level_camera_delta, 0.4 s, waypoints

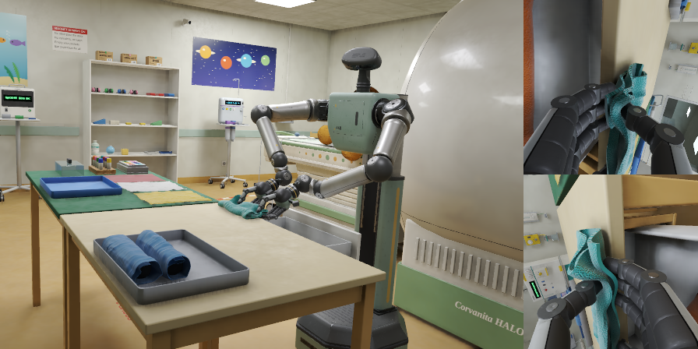R -60 418 1918, -75 47 -47, 40 88 25, 5, tips 0 -17 146, 23 0 147, 0 7 148, -23 3 147. L 23 423 1795, -74 48 -47, -41 -88 -25, 8, tips 0 17 146, 23 -3 147, 0 -8 148, -23 -4 147. Base. Camera 1233, 1 15 99, 100 -5 0

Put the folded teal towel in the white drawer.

R500494501501500498495t500514494i500494497m500491496r500495498 L500494501502500498492t500484494i500504498m500509497r500506497 B500500500
